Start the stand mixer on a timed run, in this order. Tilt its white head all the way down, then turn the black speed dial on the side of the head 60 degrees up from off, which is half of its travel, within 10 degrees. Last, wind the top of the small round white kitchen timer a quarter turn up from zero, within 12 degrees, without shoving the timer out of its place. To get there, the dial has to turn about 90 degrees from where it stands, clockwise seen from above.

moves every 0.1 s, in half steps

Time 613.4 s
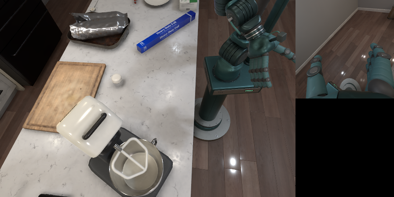C559 R603637353552555435416523451126t500424645i535574647m512574647r488574647l465574647

hold
R473496491499502503500t500503500i500496500m500496500r500496500l500496500
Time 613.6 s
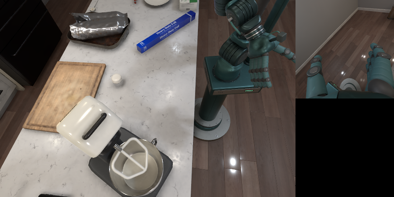C559 R603637353552555435416522451126t500424645i535573647m512573647r488573647l465573647

R432492480501504509500t500504502i500499501m500499501r500499501l500499501
R403488472501506513500t500516505i500494502m500494502r500494502l500494502
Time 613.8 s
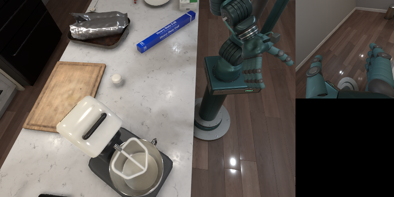C559 R596636351550557434414520453126t500426645i535571647m512571647r488571647l465571647

R399486472500508514500t500502499i500498499m500498499r500498499l500498499
R398484475498512516500t500504501i500499500m500499500r500499500l500499500
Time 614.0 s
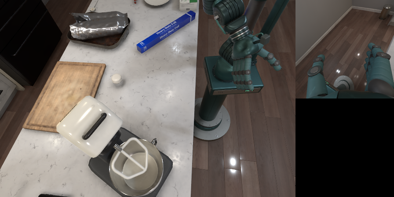C559 R583634347543560433411515456117t500433647i535568648m512568648r488568648l465568648

R398482478498512518500t500516503i500495501m500495501r500495501l500495501
R397480481498512518500t500497498i500500499m500500499r500500499l500500499
